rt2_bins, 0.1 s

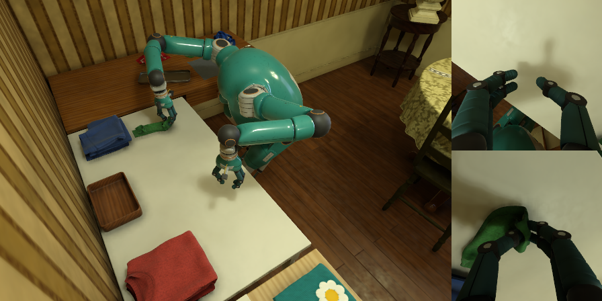R 435 5 45, -8 6 -99, -77 62 10, 0, tips 0 -11 146, 12 6 147, -12 7 147. L 285 500 102, 0 -1 -100, 85 -52 1, 30, tips 0 24 146, 12 -23 146, -12 -23 147. Base. Camera 492 1160 958, -20 -68 -71, -96 29 -1

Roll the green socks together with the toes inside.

0 130 127 129 135 136 131 255 128 128 128 128 128 128 128 128 128 128 128 128 128 128 128 194 128 128 128 128 128 128 128 128 128 128 128 128
